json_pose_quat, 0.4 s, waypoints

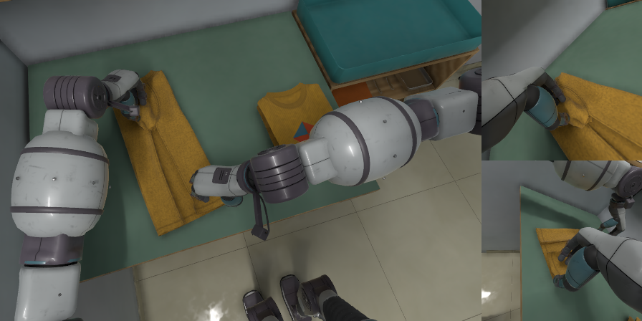R 384 120 53, 0 0 -100, 63 78 0, 38, tips 21 29 153, 30 87 155, 5 87 155. L 710 244 42, 2 -1 -100, -91 42 -2, 30, tips 22 -33 153, 30 -83 155, 6 -83 154. Base. Camera 206 143 721, 35 -15 -93, -36 -93 2
{"right": {"position": [0.384, 0.120, 0.053], "rotation": [0.002, -0.334, -0.942, 0.000], "gripper": 0.038, "thumb": [0.021, 0.029, 0.153], "index": [0.030, 0.087, 0.155], "middle": [0.005, 0.087, 0.155]}, "left": {"position": [0.710, 0.244, 0.042], "rotation": [0.007, -0.539, 0.842, -0.008], "gripper": 0.030, "thumb": [0.022, -0.033, 0.153], "index": [0.030, -0.083, 0.155], "middle": [0.006, -0.083, 0.154]}, "base": [0.000, 0.000, 0.000]}

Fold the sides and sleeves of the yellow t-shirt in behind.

{"right": {"position": [0.385, 0.120, 0.053]}, "left": {"position": [0.709, 0.244, 0.033], "thumb": [0.022, -0.032, 0.153]}}
